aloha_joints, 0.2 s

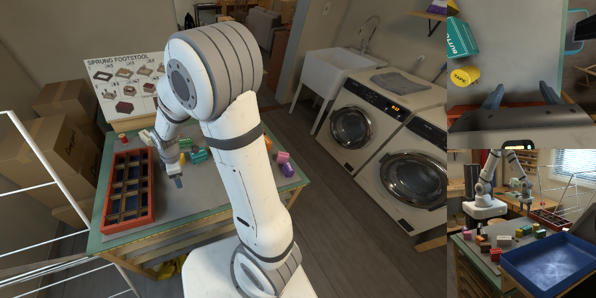R joints -26 19 124 0 36 115, 438 182 119, 1 1 -100, -100 -1 -1, 76. Torso joints 544. Base. Camera -1 126 715, 65 -20 -73, -30 -95 0
[-0.448, 0.340, 2.170, 0.005, 0.624, 2.004, 0.69, 0.544, 0.000, 0.000, 0.000]

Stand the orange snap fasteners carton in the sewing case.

[-0.317, 0.331, 2.185, -0.003, 0.622, 1.871, 0.72, 0.544, 0.000, 0.000, 0.000]
